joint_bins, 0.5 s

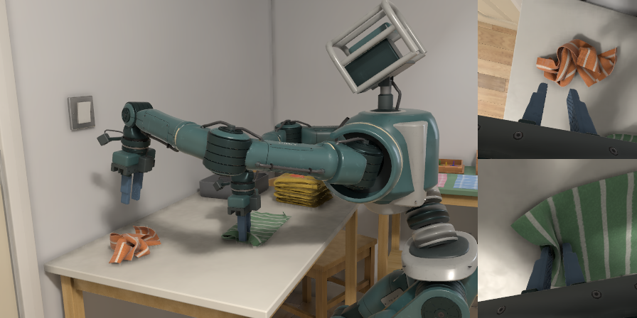R joints 91 -12 -95 78 -88 85 -93, 372 152 794, 0 0 -100, 5 -100 0, 17. L joints 106 50 -94 71 -88 91 -159, 579 365 940, 20 1 -98, 0 -100 -1, 29. Torso joints 251. Base. Camera -162 1244 1237, 44 -88 -19, -90 -44 -4

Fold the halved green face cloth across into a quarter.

128 132 128 133 128 127 128 16 128 128 128 128 128 128 128 68 128 128 128 128
